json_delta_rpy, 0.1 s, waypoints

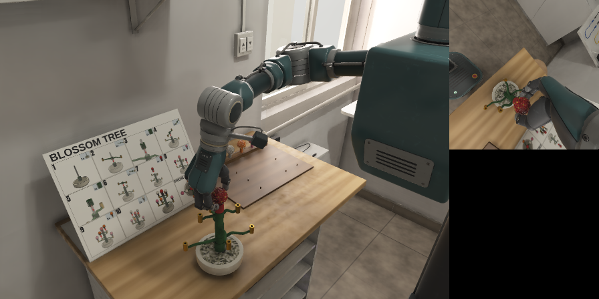R 356 184 216, 14 -45 -88, -9 88 -47, 35, tips 15 21 124, 24 72 125, 7 72 125, -10 41 59, -21 41 54. Camera -97 619 703, 61 -61 -50, -70 -71 1

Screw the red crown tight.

{"arm": {"position": {"x": 1.9, "y": 0.7, "z": -0.5}, "rotation": {"roll": 0.7, "pitch": -0.1, "yaw": -41.4}, "grip": 0.21, "thumb": {"thumb_x": 0.3, "thumb_y": 6.1, "thumb_z": -0.6}, "index": {"index_x": -0.2, "index_y": -2.4, "index_z": -0.5}, "middle": {"middle_x": -0.1, "middle_y": -2.2, "middle_z": -0.6}, "ring": {"ring_x": -0.1, "ring_y": -0.1, "ring_z": 0.1}, "little": {"little_x": 0.5, "little_y": -0.2, "little_z": 0.3}}}
